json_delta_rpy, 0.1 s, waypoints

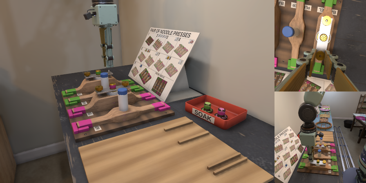R 650 175 123, -1 -2 -100, -3 100 -2, 25. Camera 398 -697 329, 38 85 -37, 90 -42 -3

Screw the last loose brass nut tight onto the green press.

{"arm": {"position": {"x": -0.3, "y": 1.8, "z": -4.5}, "rotation": {"roll": 1.1, "pitch": -0.4, "yaw": -0.5}, "grip": 0.09}}
